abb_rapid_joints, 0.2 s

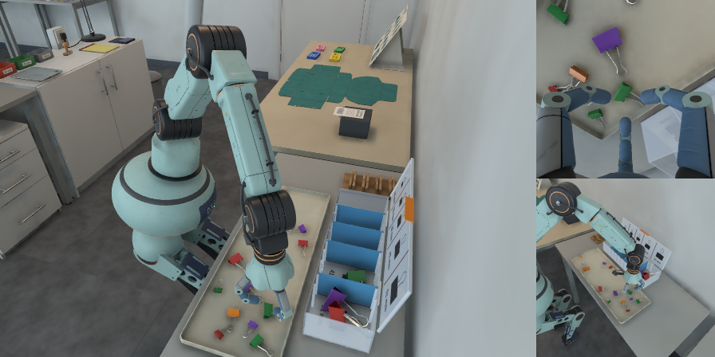R joints 50 33 91 12 50 -69, 334 -413 38, 0 0 -100, 98 22 0, 45, tips 0 -30 133, 26 15 133, -26 15 133. Torso joints 161. Base. Camera 443 -885 714, -19 79 -59, 97 23 0
MoveAbsJ [49.6,32.9,90.8,11.5,49.7,-69.2], vmax, fine, tool0;
g_MoveTo 44.7;
Set_thumb [0.0,-30.4,133.1];
Set_index [26.3,15.2,133.1];
Set_middle [-26.4,14.9,133.1];
Set_torso [160.7];
Set_base [0.0,0.0,0.0];

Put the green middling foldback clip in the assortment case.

MoveAbsJ [49.1,35.2,91.4,12.0,46.6,-68.8], vmax, fine, tool0;
g_MoveTo 37.3;
Set_thumb [0.0,-27.9,133.1];
Set_index [22.2,13.0,133.1];
Set_middle [-21.4,12.5,133.1];
Set_base [0.1,-0.1,0.0];
